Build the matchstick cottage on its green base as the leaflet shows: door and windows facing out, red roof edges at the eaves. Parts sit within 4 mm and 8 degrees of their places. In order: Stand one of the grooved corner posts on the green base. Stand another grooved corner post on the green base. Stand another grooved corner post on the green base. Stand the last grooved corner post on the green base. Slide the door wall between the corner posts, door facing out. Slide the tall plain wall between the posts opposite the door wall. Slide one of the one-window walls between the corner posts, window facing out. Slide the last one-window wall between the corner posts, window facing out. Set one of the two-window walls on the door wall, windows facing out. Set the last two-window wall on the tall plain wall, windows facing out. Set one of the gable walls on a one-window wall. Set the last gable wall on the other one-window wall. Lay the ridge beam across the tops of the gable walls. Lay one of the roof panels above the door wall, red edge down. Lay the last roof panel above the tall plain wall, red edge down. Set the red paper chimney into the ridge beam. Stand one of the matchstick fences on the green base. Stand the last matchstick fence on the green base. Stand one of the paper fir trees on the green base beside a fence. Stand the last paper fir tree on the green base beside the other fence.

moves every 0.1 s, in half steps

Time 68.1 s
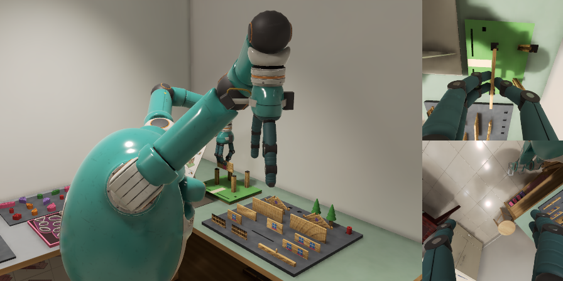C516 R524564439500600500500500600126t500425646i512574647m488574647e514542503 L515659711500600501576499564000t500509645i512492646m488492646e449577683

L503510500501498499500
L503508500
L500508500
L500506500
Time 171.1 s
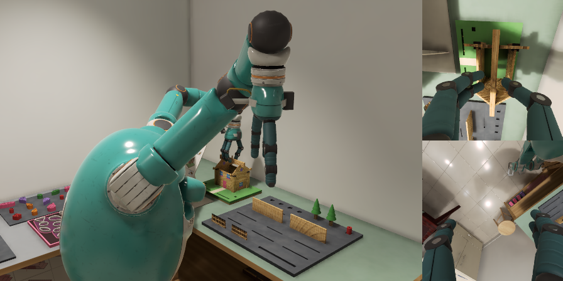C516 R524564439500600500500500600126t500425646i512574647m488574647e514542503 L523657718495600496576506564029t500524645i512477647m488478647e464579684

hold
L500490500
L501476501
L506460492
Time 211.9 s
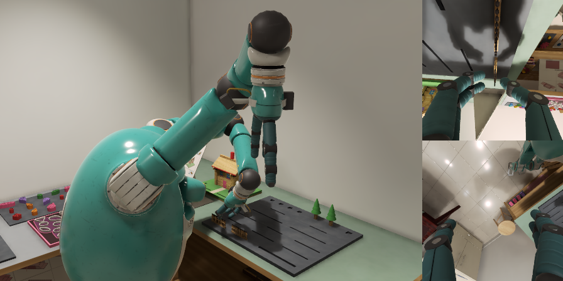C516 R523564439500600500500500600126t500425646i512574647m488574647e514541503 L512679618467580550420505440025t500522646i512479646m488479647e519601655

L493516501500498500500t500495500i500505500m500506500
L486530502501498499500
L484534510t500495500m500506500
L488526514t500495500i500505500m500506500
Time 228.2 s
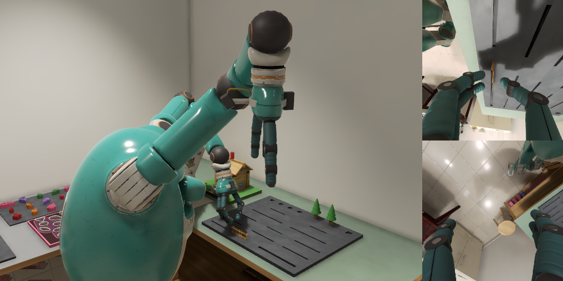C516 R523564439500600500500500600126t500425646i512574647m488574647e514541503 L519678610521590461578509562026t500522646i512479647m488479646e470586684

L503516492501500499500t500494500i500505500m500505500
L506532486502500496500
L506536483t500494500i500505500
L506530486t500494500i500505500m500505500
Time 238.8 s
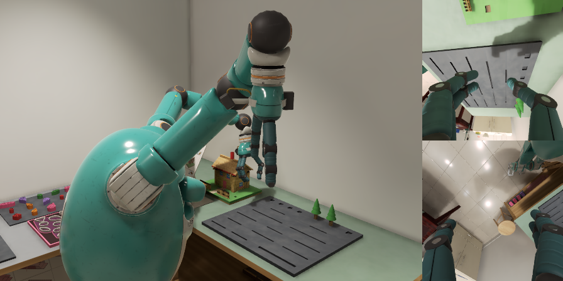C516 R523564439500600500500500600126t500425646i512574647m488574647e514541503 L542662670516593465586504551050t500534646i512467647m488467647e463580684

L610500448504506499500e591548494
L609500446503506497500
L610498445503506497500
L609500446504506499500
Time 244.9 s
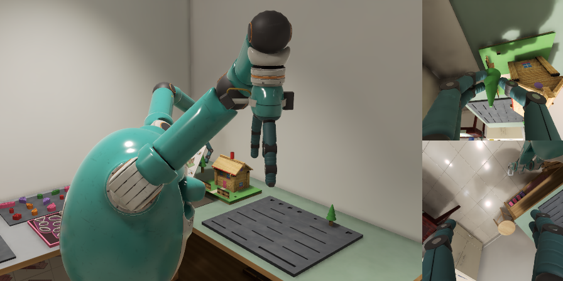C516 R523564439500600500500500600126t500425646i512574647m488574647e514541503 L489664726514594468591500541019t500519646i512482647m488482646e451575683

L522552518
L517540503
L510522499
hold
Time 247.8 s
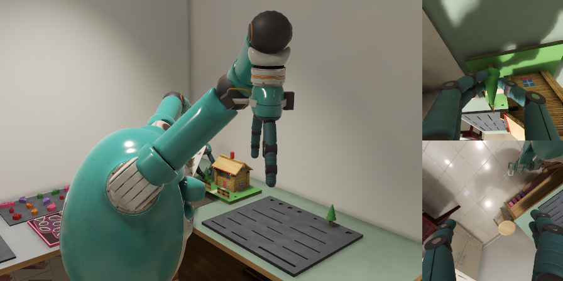C516 R524564439500600500500500600126t500425646i512574647m488574647e514541503 L493679727516594469590499543017t500517645i512484646m488482646e460586686

hold
Lt500498499i500502499m500502499
Lt500499500i500501500m500501500
Lt500501500i500498500m500498500
Lt500503500i500497500m500497500
Lt500504500i500496500m500496500
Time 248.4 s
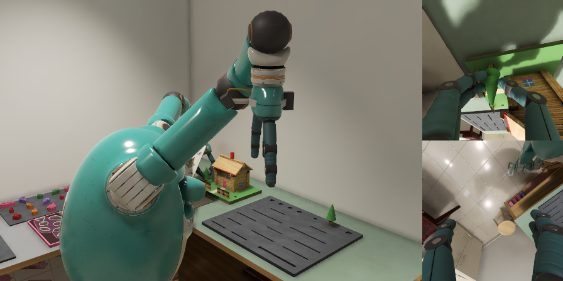C516 R523564439500600500500500600126t500425646i512574647m488574647e514541503 L493679727516594469590499543021t500519645i512482646m488480646e460586686

Lt500508500i500493500m500493500
Lt500514500i500486500m500487500
Lm500489500
Lt500508500
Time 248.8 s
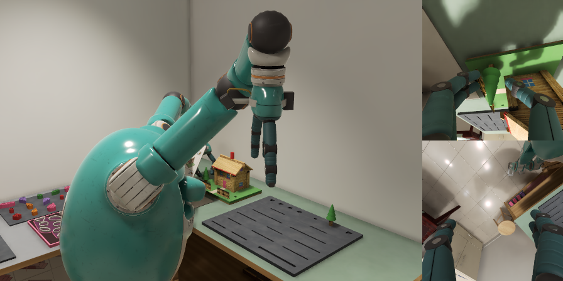C516 R523564439500600500500500600126t500425646i512574647m488574647e514541503 L493679727516594469590499543046t500532645i512469646m488469646e460586686

hold
hold
hold
hold
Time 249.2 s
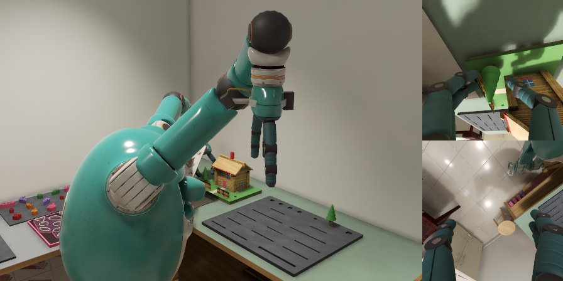C516 R523564439500600500500500600126t500425646i512574647m488574647e514541503 L493679727516594469590499543049t500534645i512467646m488467646e460586686

hold
L500492503
L497478506
L494456511
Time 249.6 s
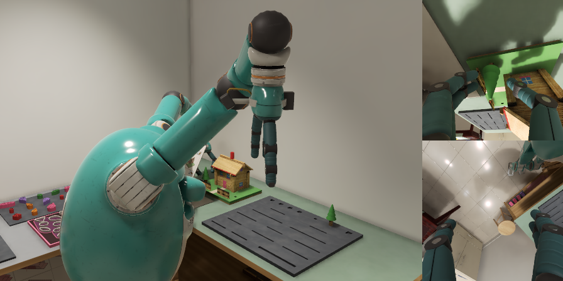C516 R524564439500600500500500600126t500425646i512574647m488574647e514541503 L492676728515594469590499543049t500534645i512467646m488467646e460585686

L491434517
L494418506
L506412475
L521424438500498500500
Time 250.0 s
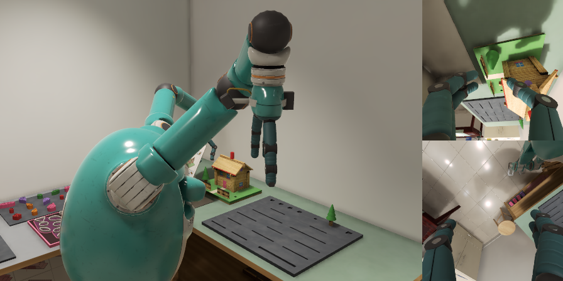C516 R524564439500600500500500600126t500425646i512574647m488574647e514541503 L492661728516594469590499543049t500534645i512467646m488467646e453577684

L533452407500496500500
L542478391499496501500
L548492385499494501500
L554500388499494501500e475478485
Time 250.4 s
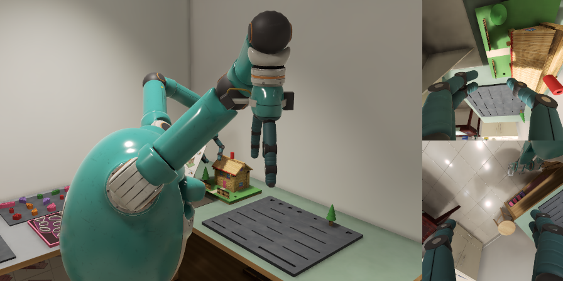C516 R524564439500600500500500600126t500425646i512574647m488574647e514541503 L502654703516594470588499547049t500534645i512467646m488467646e442565678

L562502391499494499500
L572504396499494499500
L579506403499494501500
L588506413499494501500
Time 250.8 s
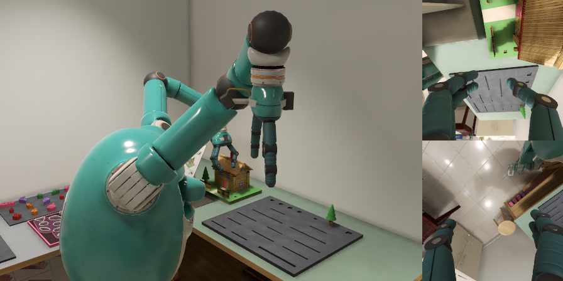C516 R523564439500600500500500600126t500425646i512574647m488574647e514541503 L518655682517594471587500550049t500534645i512467646m488467646e443564678

L595506420499494499500
L599506428499492499500
L605508433500492500500
L608508439500494500500
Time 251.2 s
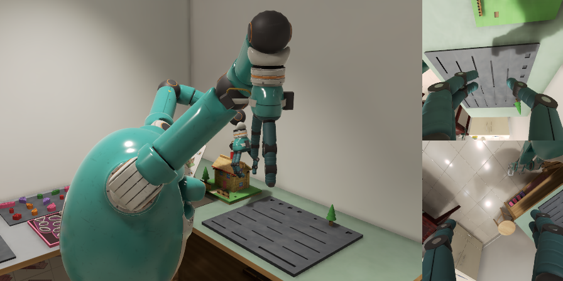C516 R523564439500600500500500600126t500425646i512574647m488574647e514541503 L539656666518594472584500554049t500534645i512467646m488467646e456573682

L609508441500494500500
L610508442500492500500
L609508441500492500500e598556490
L609508441499494499500e601550479
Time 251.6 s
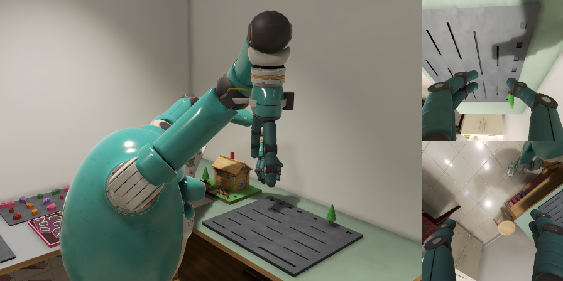C516 R524564439500600500500500600126t500425646i512574647m488574647e514541503 L563658654519594472581500558049t500534645i512467646m488467646e476588683

L610508439501494499500
L606510440501494499500
L608508439501494499500
L609510441500494500500
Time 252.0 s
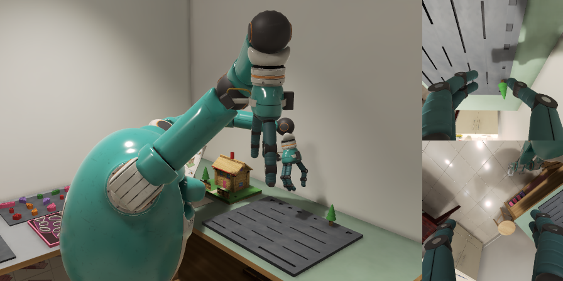C516 R523564439500600500500500600126t500425646i512574647m488574647e514541503 L583659642521594473579500561049t500534645i512467646m488467646e498598674

L609510441500494500500
L600514443
L586520448500496497500
L565528461
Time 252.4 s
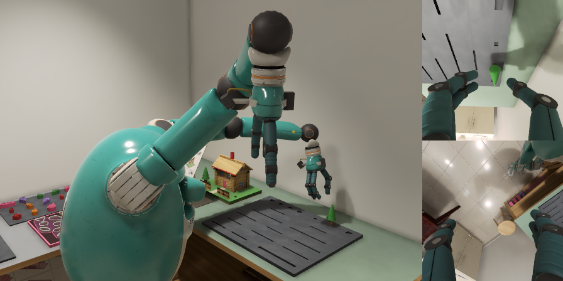C516 R524564439500600500500500600126t500425646i512574647m488574647e514541503 L606663629521594473577501564049t500534645i512467646m488467646e518604656

L540530476
L519526488
L507512496
hold
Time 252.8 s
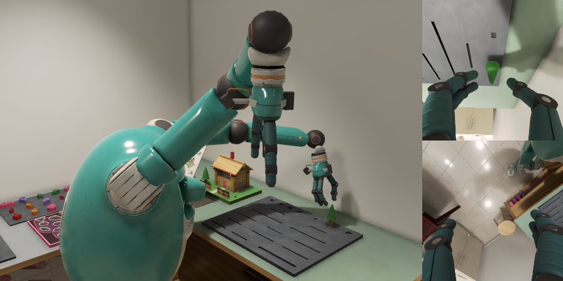C516 R524564439500600500500500600126t500425646i512574647m488574647e514541503 L610667626522594473577500564049t500534645i512467646m488467646e523607649

hold
hold
L503516497t500495500i500504500m500504500
L507532493
L509544489500498500500t500495500i500504500m500505500
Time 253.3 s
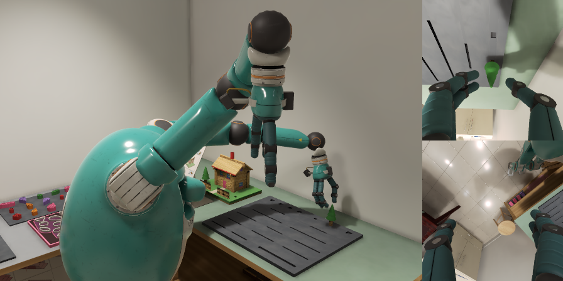C516 R523564439500600500500500600126t500425646i512574647m488574647e514541503 L611671626522594473577500564044t500531645i512469646m488469646e524608647

L510544488t500495500i500504500m500504500
L512538489t500495500i500504500m500504500
L509530492t500495500i500504500m500504500
L503516494500500500500t500495500i500504500m500504500
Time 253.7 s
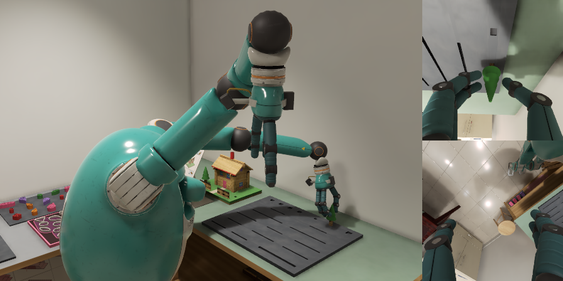C516 R524564439500600500500500600126t500425646i512574647m488574647e514541503 L613679623522594473576500565034t500525645i512474646m488474646e526613642

L501506499t500495500i500504500m500504500
Lt500495500i500504500m500504500
L500500500t500495500i500504500m500504500
Lt500495500i500504500m500504500
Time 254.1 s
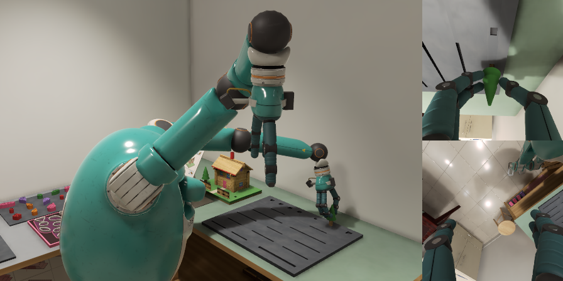C516 R523564439500600500500500600126t500425646i512574647m488574647e514541503 L613679623522594473576500565024t500519645i512478646m488478646e526613642

Lt500501500i500499500m500504500
Lt500501500i500499500m500504500
Lt500497499i500502500m500501500
L500498500t500493498i500504499
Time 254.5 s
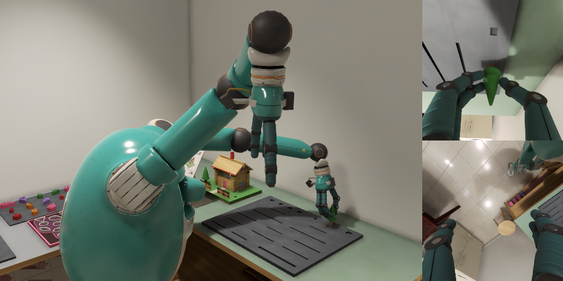C516 R523564439500600500500500600126t500425646i512574647m488574647e514541503 L613679623522594473576500565023t500520646i512478646m488481647e526613642

L500490500t500494499i500503500
L500482500t500496499m500501499
L500478500i500502500m500503499
L496474501i500502500m500504499
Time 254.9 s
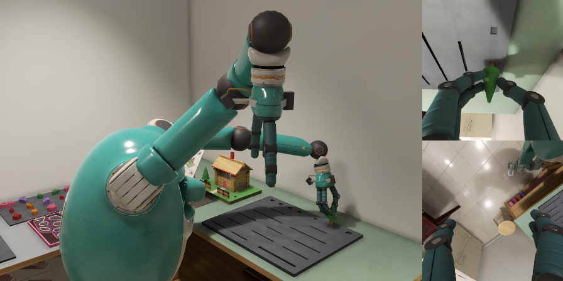C516 R524564439500600500500500600126t500425646i512574647m488574647e514541503 L613676623522594474576500565018t500515645i512480646m488480646e526611643

L484468510500506500500t500498499i500502499
L470466523499514501500t500498500
L454474536499530501500
L442482544500546500500
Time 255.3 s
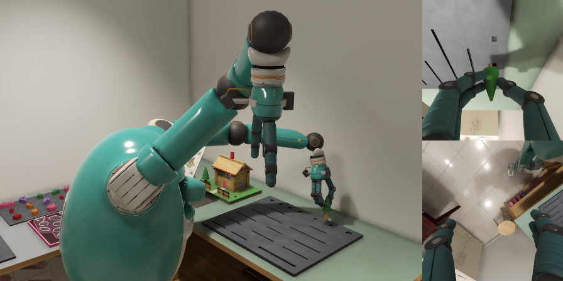C516 R523564439500600500500500600126t500425646i512574647m488574647e514541503 L607670628519594471583500556016t500515645i512482646m488482646e522608651

L439488547500560500500i500501500
L437494546499570501500
L437496546500576503500
L438498548501576501500
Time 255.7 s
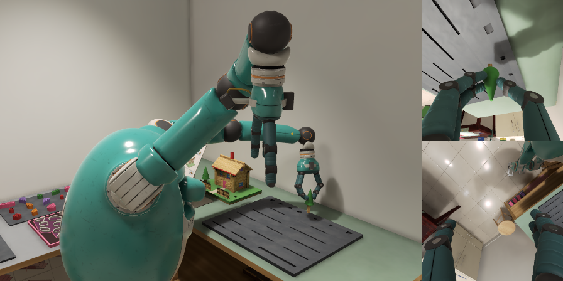C516 R524564439500600500500500600126t500425646i512574647m488574647e514541503 L593668638503594466600501510016t500515645i512482646m488482646e517607657

L439498547500576500500
L438498545500576500500t500498499m500503499
L438496545500578500500
L438498545500578500500
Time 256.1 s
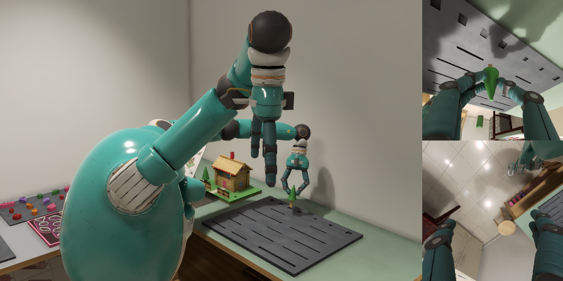C516 R523564439500600500500500600126t500425646i512574647m488574647e514541503 L580668648485594470590500455015t500515645i512482646m488482646e514606661

L437498546501578501500
L435498545501576501500
L437498544500576500500
L437498544500576500500
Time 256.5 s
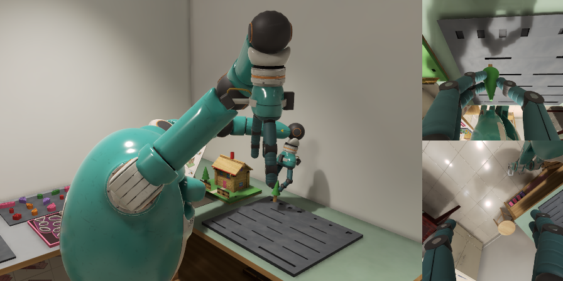C516 R524564439500600500500500600126t500425646i512574647m488574647e514541503 L566667658471594483551501414015t500515645i512482646m488482646e508604667

L437496544500576500500
L435496545500576503500
L435498545500576503500
L435498545500576500500
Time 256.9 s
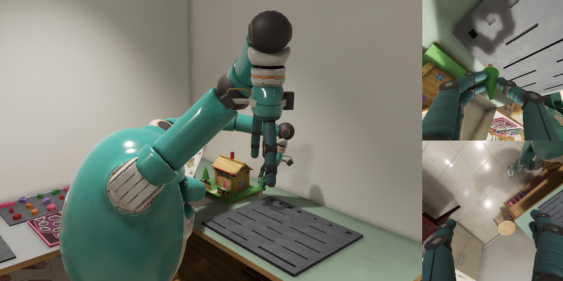C516 R524564439500600500500500600126t500425646i512574647m488574647e514541503 L552667668466594502497501400015t500515645i512482646m488482646e498600674

L437496544499576499500
L437498544500574500500
L434500544499572501500
L432502545499566501500i500501500
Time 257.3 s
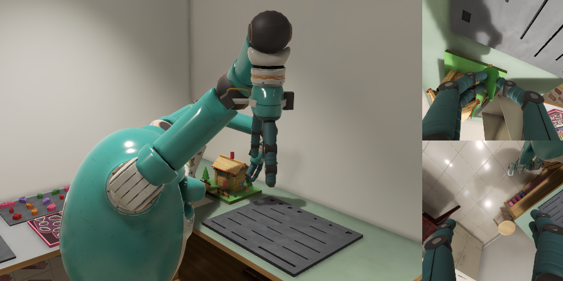C516 R523564439500600500500500600126t500425646i512574647m488574647e514541503 L540666676471594518451501413015t500515645i512482646m488482646e483593682

L437508544500552500500t500497499m500504499
L442516541500536500500
L463526527500520500500
L481528515i500501500
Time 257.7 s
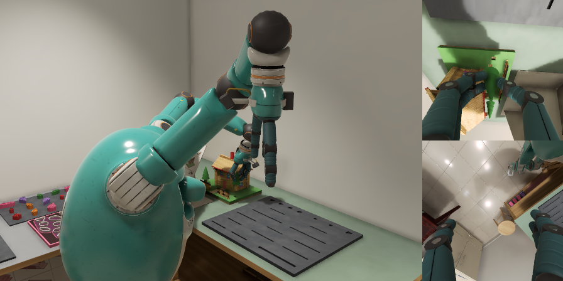C516 R523564439500600500500500600126t500425646i512574647m488574647e514541503 L526669686479594526423501436015t500514645i512483646m488482646e470586684

L494520506
L499508501499500501500
hold
L501498499500500500500
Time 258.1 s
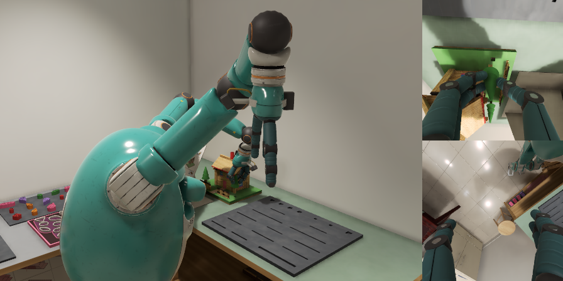C516 R524564439500600500500500600126t500425646i512574647m488574647e514541503 L525672687479594526423500436015t500514645i512483646m488482646e470587684

L501500499
L501504499496498498500
L500508500490498498500
L500510500487498498500
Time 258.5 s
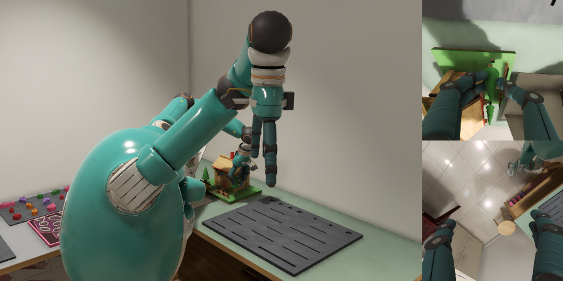C516 R524564439500600500500500600126t500425646i512574647m488574647e514541503 L526673686479595524423500436015t500514645i512483646m488482646e470587684

L499512499487498498500
L500512500487498498500
L500510500487498498500
L500510500
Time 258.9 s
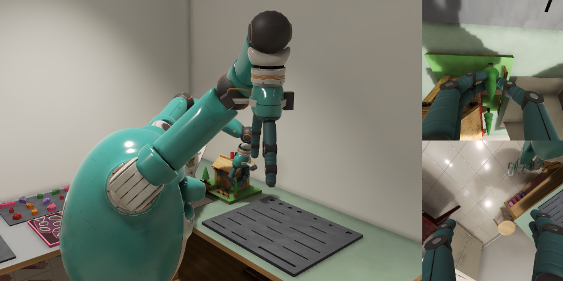C516 R524564439500600500500500600126t500425646i512574647m488574647e514541503 L526675686481597513424494435014t500514645i512483646m488482646e470587685

L499508501
L500500497t500497499i500502499m500504499
L501498499
hold
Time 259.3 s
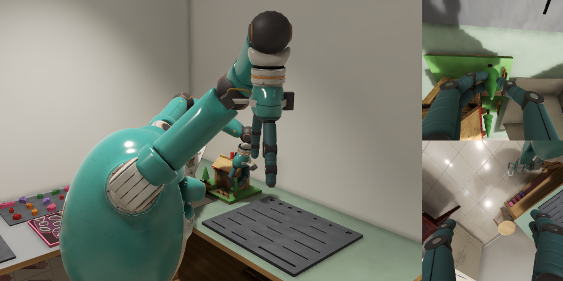C516 R524564439500600500500500600126t500425646i512574647m488574647e514541503 L526675686481597512425493435014t500515645i512484645m488482646e469587685

hold
hold
hold
L500498500t500498499i500500501m500503499
